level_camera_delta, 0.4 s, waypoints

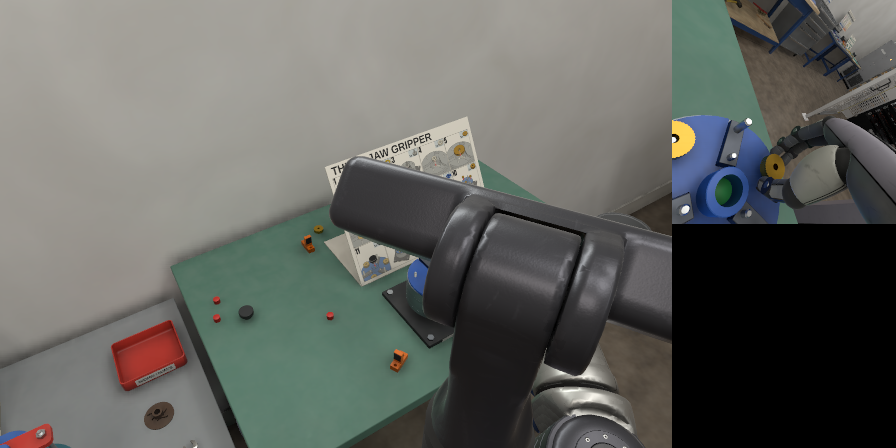R 210 756 690, 0 100 -1, 87 -1 -49, 23, tips 14 20 105, 20 56 106, 6 56 105, -9 36 47. Base. Camera 1721, -3 64 77, 100 5 0

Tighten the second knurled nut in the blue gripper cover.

R500500501500391501505t499499500i500503500m500503500r500499503 B500500500
